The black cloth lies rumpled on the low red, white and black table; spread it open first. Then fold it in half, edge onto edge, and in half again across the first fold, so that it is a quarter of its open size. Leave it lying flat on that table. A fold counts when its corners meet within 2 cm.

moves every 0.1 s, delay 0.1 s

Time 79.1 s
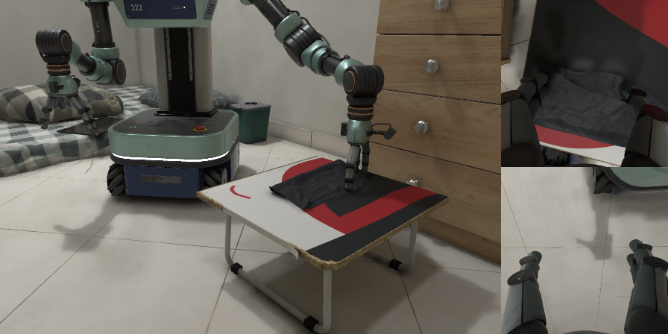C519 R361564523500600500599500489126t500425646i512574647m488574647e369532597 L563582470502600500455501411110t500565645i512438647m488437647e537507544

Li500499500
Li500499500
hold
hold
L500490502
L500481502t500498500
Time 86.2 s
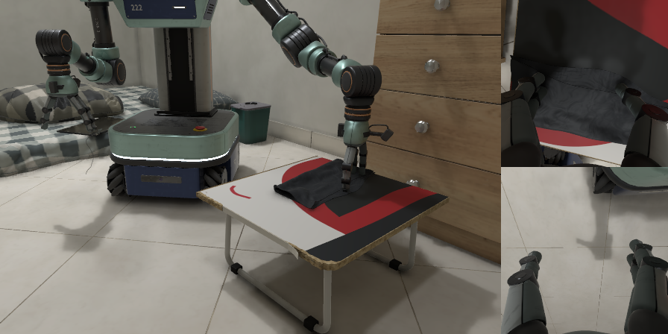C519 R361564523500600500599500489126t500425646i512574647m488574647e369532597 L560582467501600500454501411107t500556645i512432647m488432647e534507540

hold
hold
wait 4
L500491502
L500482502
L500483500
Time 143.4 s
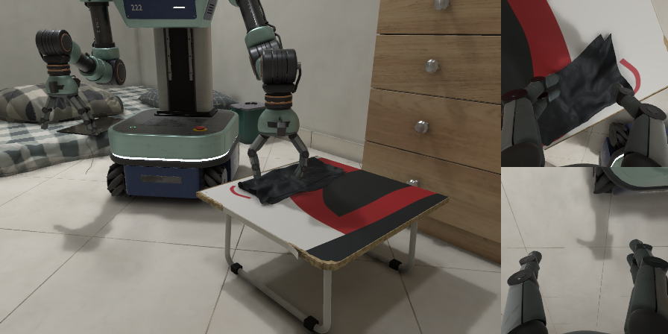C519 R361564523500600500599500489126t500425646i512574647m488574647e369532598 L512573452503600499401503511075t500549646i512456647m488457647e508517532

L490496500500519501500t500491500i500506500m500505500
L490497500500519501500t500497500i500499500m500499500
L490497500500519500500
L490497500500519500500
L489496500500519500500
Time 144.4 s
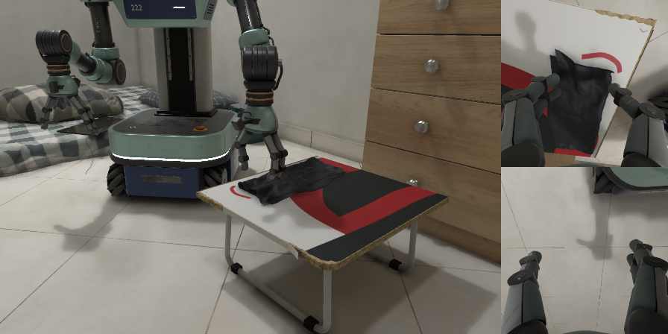C519 R361564523500600500599500489126t500425646i512574647m488574647e369532598 L501572452501600498431502572072t500545646i512456647m488456647e502519532

L498518500500503500500
L500521500
L500518500
L500513501
L500506500
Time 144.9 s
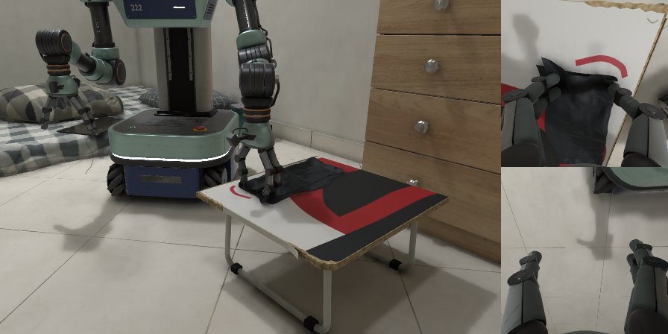C519 R361564523500600500599500489126t500425646i512574647m488574647e369532598 L501582452500600499434501575072t500545646i512456647m488456647e500519532

hold
hold
hold
Li500488500m500487500
hold
Li500488500m500488500
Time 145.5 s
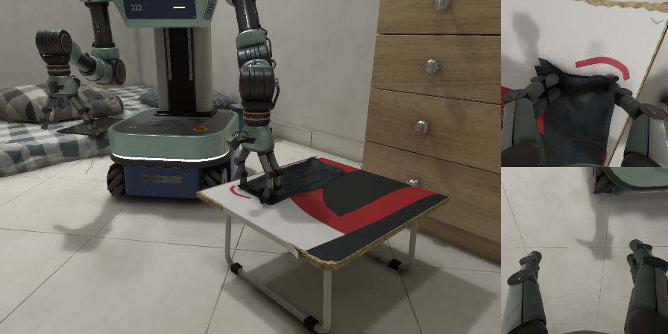C519 R361564523500600500599500489126t500425646i512574647m488574647e369532598 L501582452500600498434502575080t500546645i512449647m488449647e500519532

hold
hold
hold
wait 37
L501487501
L501474501
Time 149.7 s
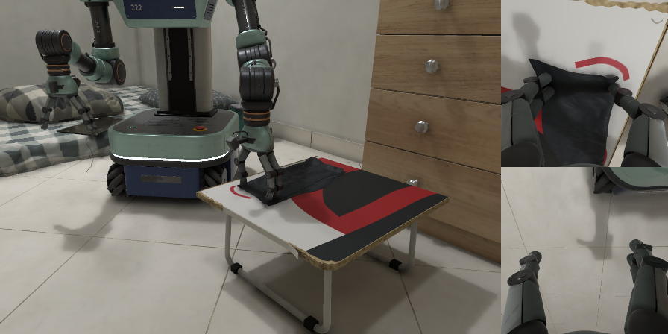C519 R361564523500600500599500489126t500425646i512574647m488574647e369532598 L501581452500600499434501575085t500546645i512443647m488444647e500519532

L500477500
L500489501
hold
hold
L508498507500508500500t500496500i500504500m500503500
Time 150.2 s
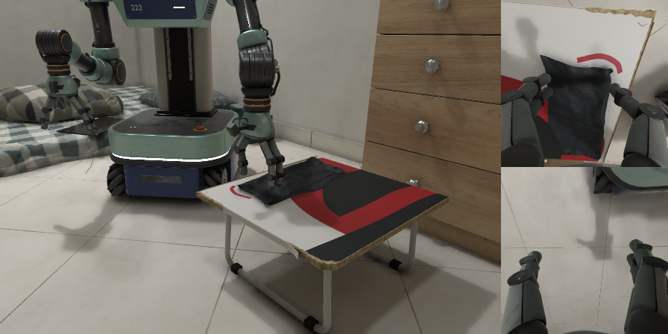C519 R361564523500600500599500489126t500425646i512574647m488574647e369532598 L501575452500600498434501575085t500546645i512443647m488443647e501519533

L517497514500516500500t500488500i500512500m500511500
L521496518500520500500t500491500m500511500
L521496518500520500500t500497500i500512500m500511500
L521497518500520500500t500502500i500512500m500511500
L520497517500519500500t500498500i500512500m500512500
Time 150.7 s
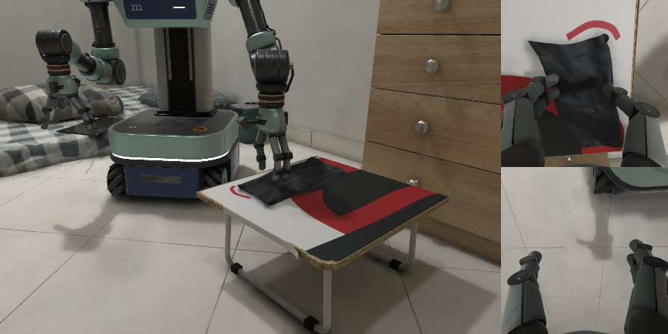C519 R361564523500600500599500489126t500425646i512574647m488574647e369532598 L511574461500600498462502592063t500538646i512458647m488457647e512521541

L520497517500519500500t500489500i500512500m500512500
L521496517500520500500i500512500m500512500
L521496518500520500500t500489500i500512500m500512500
L521496518501519500500t500495500i500505500m500506500
L520497518501519500500t500497500i500505500m500506500
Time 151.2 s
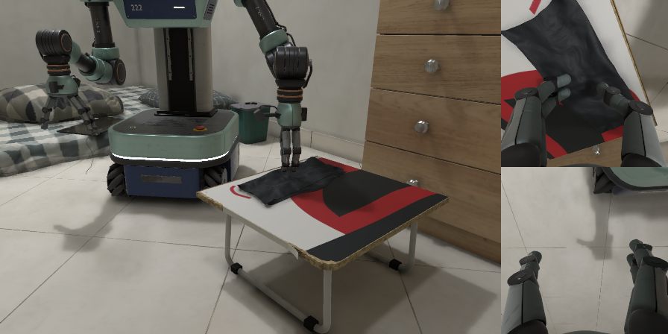C519 R361564523500600500599500489126t500425646i512574647m488574647e369532598 L522572470499600499497501600034t500525646i512474647m488473647e525518550

L520497517500519500500t500497499i500502499m500503499
L521497517500519500500t500493498i500505499m500505499
L521496517500519500500t500499500i500501500m500502500
L520496517500519500500
L520496518500520500500t500503501
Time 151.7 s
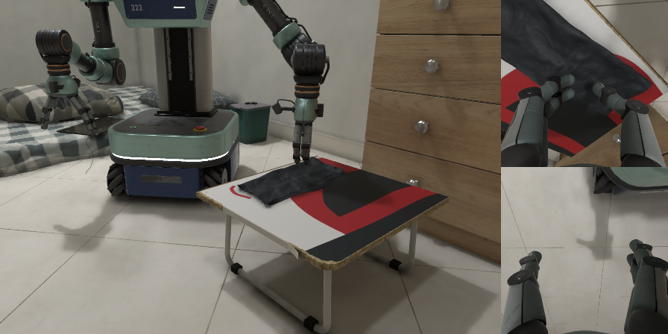C519 R361564523500600500599500489126t500425646i512574647m488574647e369532597 L532571478499600499529501596027t500521645i512477646m488477646e536513557

L520496518500520500500
L521496517500519500500
L520497517501519500500t500501500
L520497517501519500500
L521496518500520500500
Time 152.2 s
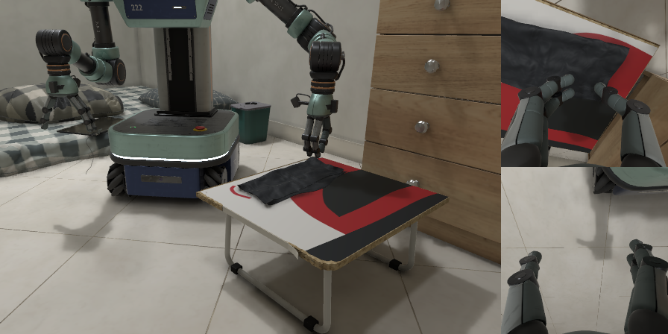C519 R361564523500600500599500489126t500425646i512574647m488574647e369532597 L544570488499600500564500577030t500524645i512477647m488477647e551499566

L519496516500518500500
L512497511500511500500
L504498504
hold
L500498500500500500500
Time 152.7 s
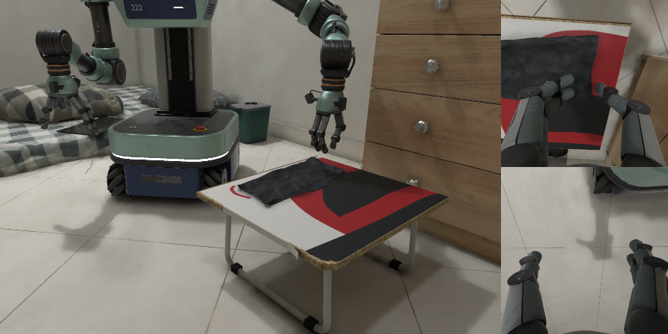C519 R361564523500600500599500489126t500425646i512574647m488574647e369532597 L549569493499600500576501565030t500524645i512477647m488477647e557490569

hold
L500499500
hold
L499501500
L496511497499500501500
L493523494
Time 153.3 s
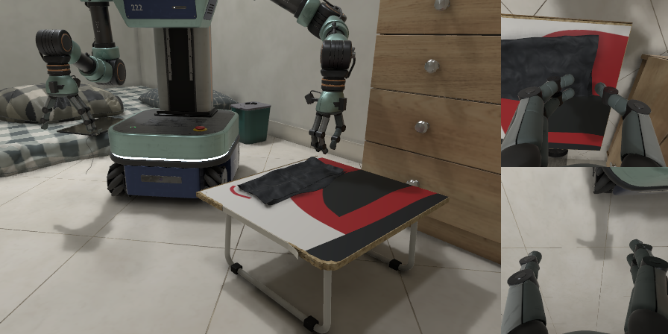C519 R361564523500600500599500489126t500425646i512574647m488574647e369532597 L549571492498600500576501565030t500524645i512477647m488477647e556493569

L492526494499500501500
L493522496
L496516498
L498511499500500500500
L499506500
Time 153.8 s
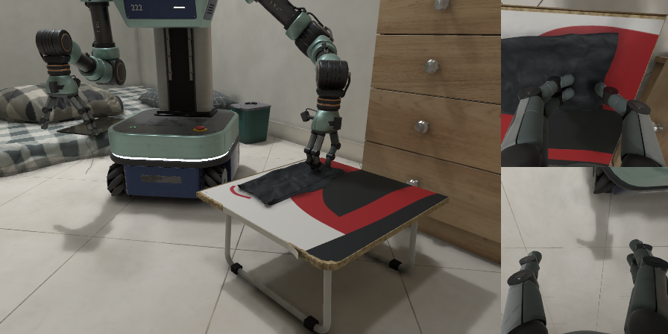C519 R361564523500600500599500489126t500425646i512574647m488574647e369532597 L546582490497600500576503565030t500524645i512477647m488477647e547505567

hold
hold
Lt500497501i500504500m500504500
Lt500496501i500505500m500505500
Li500505500m500505500
Lt500501500i500505500m500505500
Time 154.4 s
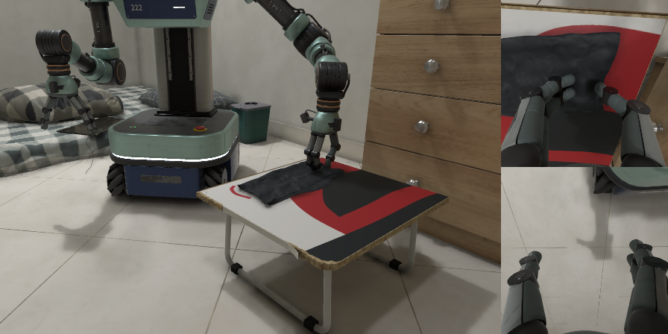C519 R361564523500600500599500489126t500425646i512574647m488574647e369532597 L546582490498600500576502565025t500523646i512480647m488480647e546505567

Li500505500m500505500
Li500505500m500505500
Li500505500m500506500
Li500505500m500506500
Li500505500m500506500
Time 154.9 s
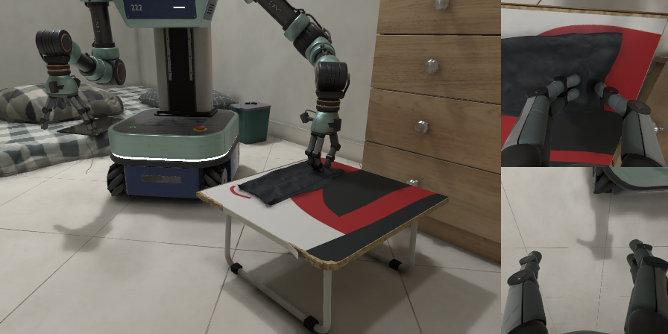C519 R361564523500600500599500489126t500425646i512574647m488574647e369532597 L546582490498600500576502565020t500524645i512487647m488487647e546505567

Li500505500m500506500
Li500505500m500506500
Li500505500m500506500
Li500505500m500506500
Li500506500m500506500
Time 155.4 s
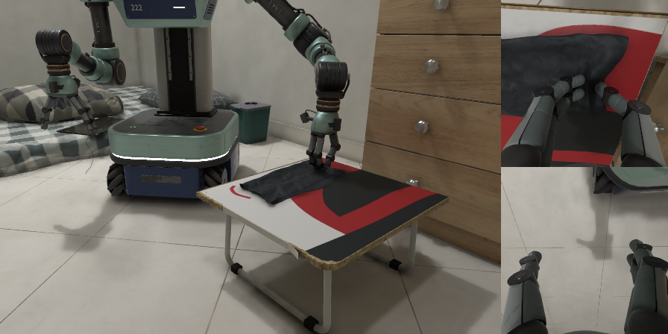C519 R361564523500600500599500489126t500425646i512574647m488574647e369532597 L546582490497600500576502565013t500525645i512494647m488494647e546505567

Li500503499m500503499
Lt500490497i500507496m500507496
Lt500480493i500513493m500514493
Lt500474489i500517490m500518490
Lt500480491i500514493
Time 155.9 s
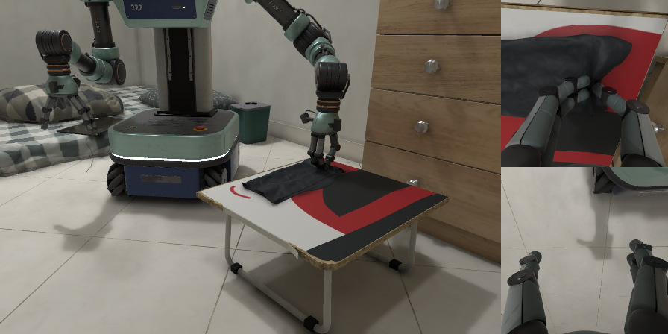C519 R361564523500600500599500489126t500425646i512574647m488574647e369532597 L546582490497600500576502565000t500517643i512502644m488503644e546505567

Lt500480491
hold
Li500514492
hold
L499499501
L498489499
L497478496
L493470492498500497500m500515492
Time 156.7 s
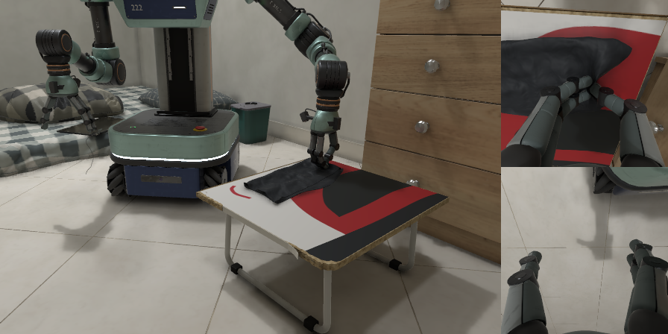C519 R361564523500600500599500489126t500425646i512574647m488574647e369532597 L545580489497600500576503565000t500516643i512503644m488503644e547505567

L488469488497501495500
L485471485498501493500
L483473482498501492500t500480491
L480478479500502493500
L477483476503502494500
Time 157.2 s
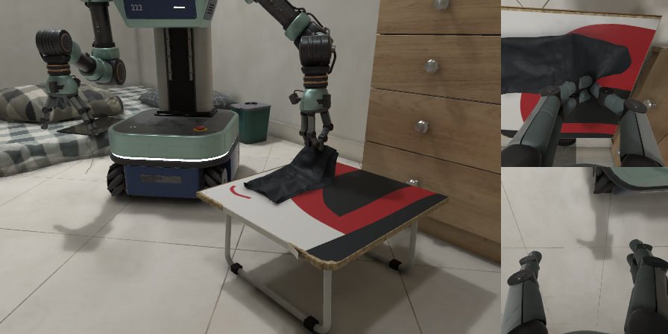C519 R361564523500600500599500489126t500425646i512574647m488574647e369532597 L537564480509600496577496563000t500516643i512503644m488504644e543507561

L475486474505502494500
L476488475504502494500
L485492485503501496500
L494497495
L499499500
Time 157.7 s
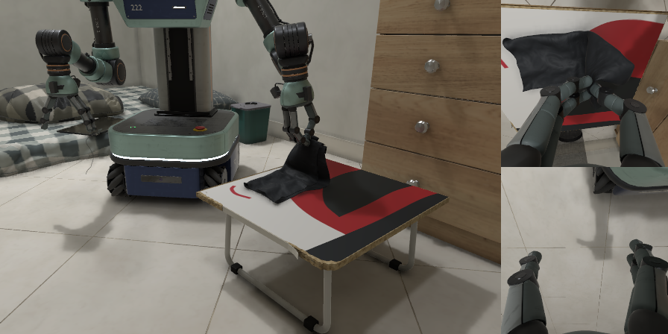C519 R361564523500600500599500489126t500425646i512574647m488574647e369532597 L528560471516599502578486561000t500516643i512503644m488504645e526517547

hold
hold
hold
hold
hold
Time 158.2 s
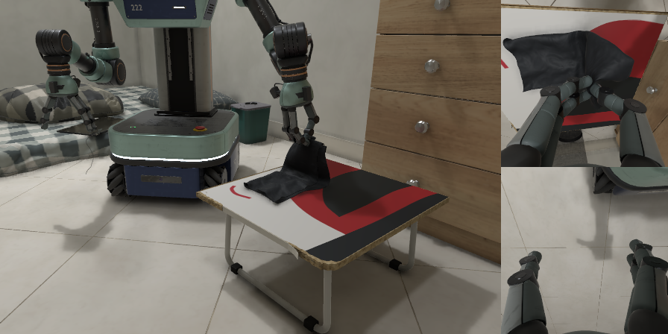C519 R361564523500600500599500489126t500425646i512574647m488574647e369532598 L528560471516599502578486561000t500516643i512503644m488504645e526517547

hold
L491503490502501497500
L481507481504501495500
L474509476505501494500
L475510478505501494500
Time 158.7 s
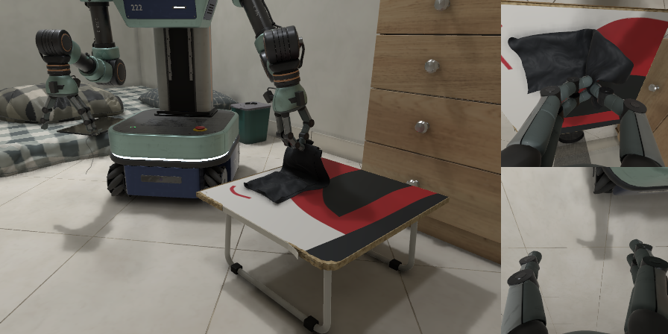C519 R361564523500600500599500489126t500425646i512574647m488574647e369532597 L523563465521597507578479559000t500516643i512503644m488504645e513519539

L477514479505501494500
L481517482504501494500
L484518484504501494500
L486518485504501495500i500514492
L489517489503500497500
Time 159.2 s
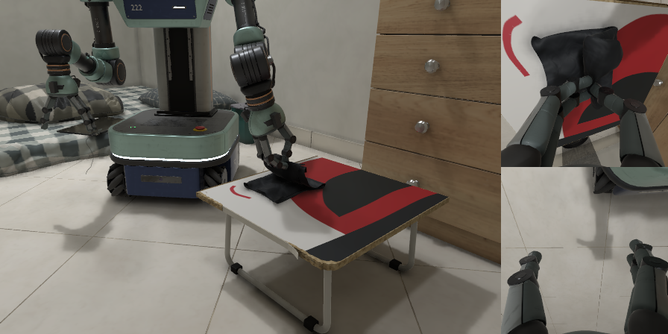C519 R361564523500600500599500489126t500425646i512574647m488574647e369532598 L513572455531594515576466556000t500516643i512503644m488504645e496516526

L491516492501500498500
L494515494
L495513495
L498508498
L499502499
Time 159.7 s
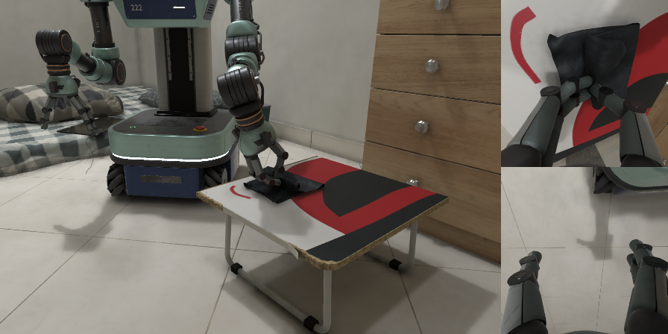C519 R361564523500600500599500489126t500425646i512574647m488574647e369532598 L510579452533593516575464555000t500516644i512503644m488504645e491512521

hold
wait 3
Lt500487495i500504497m500505496
Lt500499500i500486502m500486501
Lt500509502i500477502m500475502
Lt500512502i500478502m500477502
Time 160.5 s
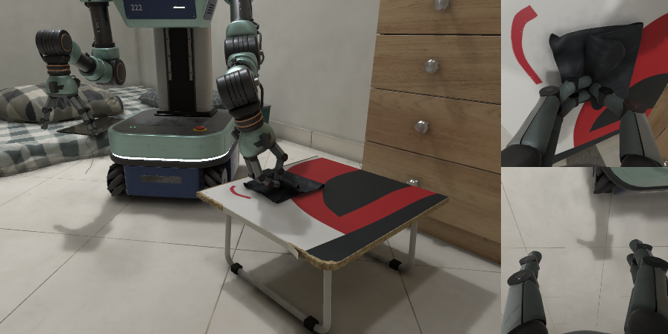C519 R361564523500600500599500489126t500425646i512574647m488574647e369532598 L510579452533593516575464555000t500515643i512500644m488501644e491512521

Li500481501m500480501
Lm500490501
Lt500501500i500495500m500495500
hold
hold
